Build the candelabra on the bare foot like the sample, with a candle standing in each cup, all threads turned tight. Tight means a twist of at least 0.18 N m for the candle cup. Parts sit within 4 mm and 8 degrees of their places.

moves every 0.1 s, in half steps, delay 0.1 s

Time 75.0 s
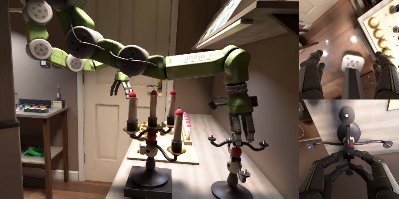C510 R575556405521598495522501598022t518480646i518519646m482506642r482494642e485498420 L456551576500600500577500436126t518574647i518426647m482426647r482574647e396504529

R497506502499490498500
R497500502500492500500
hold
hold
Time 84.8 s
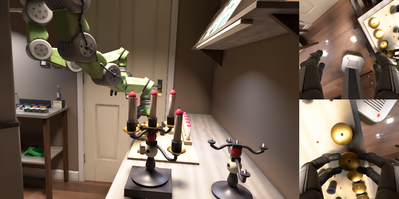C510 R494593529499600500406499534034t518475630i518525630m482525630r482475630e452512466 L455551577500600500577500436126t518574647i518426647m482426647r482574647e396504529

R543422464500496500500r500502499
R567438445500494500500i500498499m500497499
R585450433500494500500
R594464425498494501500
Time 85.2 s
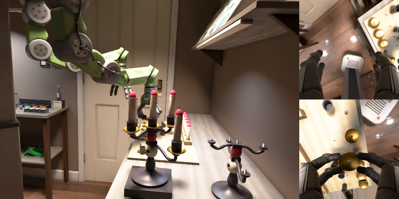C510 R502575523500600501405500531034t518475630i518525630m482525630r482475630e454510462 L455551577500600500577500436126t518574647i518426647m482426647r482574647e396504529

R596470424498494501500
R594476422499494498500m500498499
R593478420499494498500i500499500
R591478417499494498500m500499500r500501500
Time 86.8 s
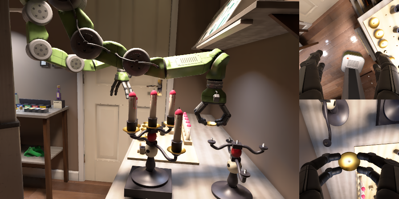C510 R563557445500600501401500514034t518475630i518525630m482525630r482475630e486498436 L456551576500600500577500436126t518574647i518426647m482426647r482574647e396504529

R525480387500494500500m500499499
R520482397500494500500m500498499
R516484412499496498500m500499499
R511486434
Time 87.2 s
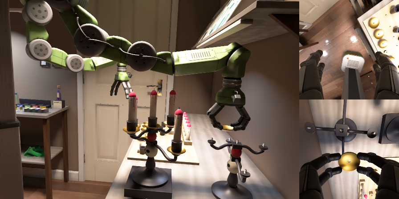C510 R569554422500600501401500510034t518475630i518525630m482525630r482475630e492494425 L456551576500600500577500436126t518574647i518426647m482426647r482574647e396504529

R506488455499498498500
R500492476
R497496492
hold
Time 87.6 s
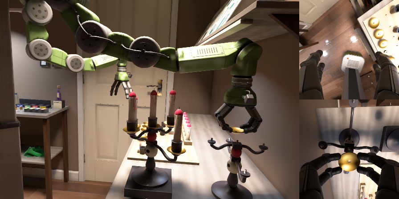C510 R571552412500600501400500508034t518475630i518525630m482526630r482475630e494491420 L456551576500600500577500436126t518574647i518426647m482426647r482574647e396504529

hold
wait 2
R494496502
hold
R494496502
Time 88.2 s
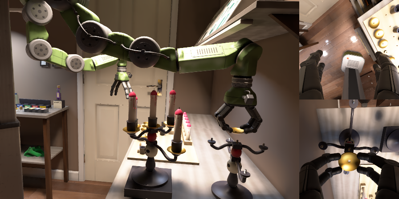C510 R571552411501600501400500508034t518475630i518525630m482526630r482475630e494491420 L456551576500600500577500436126t518574647i518426647m482426647r482574647e396504529

hold
hold
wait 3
R496500491498500501500
R497504481
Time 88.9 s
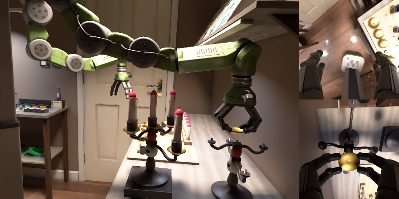C510 R571552411501600501400500508034t518475630i518525630m482526630r482475630e494491420 L456551576500600500577500436126t518574647i518426647m482426647r482574647e396504529

R497508473
R496506476
R496504483
R495504489
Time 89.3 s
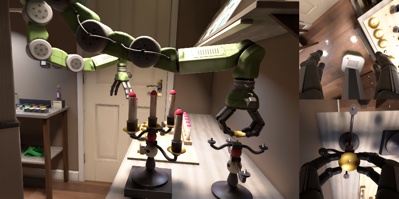C510 R571554407500600500400500508034t518475630i518525630m482526630r482475630e494491418 L456551576500600500577500436126t518574647i518426647m482426647r482574647e396504529

R497506495
R497508499
R496512501
R496514501
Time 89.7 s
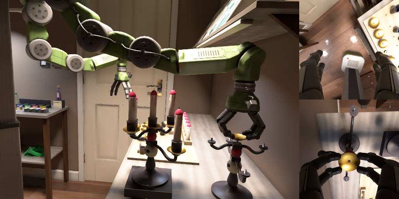C510 R571556406500600500400500508034t518475630i518525630m482526630r482475630e494491418 L455551576500600500577500436126t518574647i518426647m482426647r482574647e396504529

R497514499
R497510499
R497506499
hold
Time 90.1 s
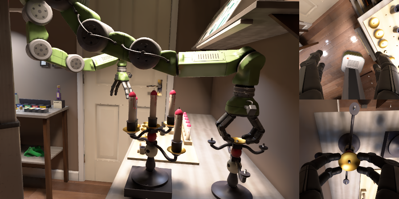C510 R571559405500600500400500508034t518475630i518525630m482526630r482475630e494492418 L456551576500600500577500436126t518574647i518426647m482426647r482574647e396504529

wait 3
Rt500500499m500499500r500501500
Rt500499500i500499500m500499500r500501500
Ri500501500m500501500r500499500
Rt500498500i500502500m500502500r500498500
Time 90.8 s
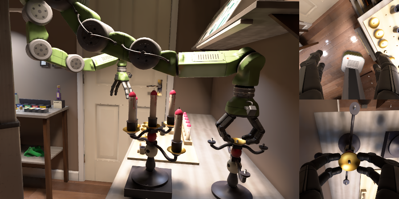C510 R571559405500600500400500508035t518474630i518525630m482526630r482475630e494492418 L456551576500600500577500436126t518574647i518426647m482426647r482574647e396504529

Rt500497500i500503500m500503500r500497500
R496498501t500496500i500504500m500504500r500496500
Rt500495501i500506501m500505501r500495501
hold
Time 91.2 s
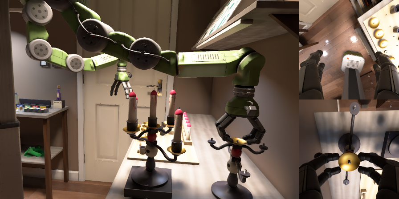C510 R571559405500600500400500508041t518471630i518528630m482529630r482471630e494492418 L456551576500600500577500436126t518574647i518426647m482426647r482574647e396504529

Rr500497501
hold
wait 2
R496496501500506500500t500496506i500506508m500506508r500494508
R497496502500512500500t500491512i500511515m500512515r500488515
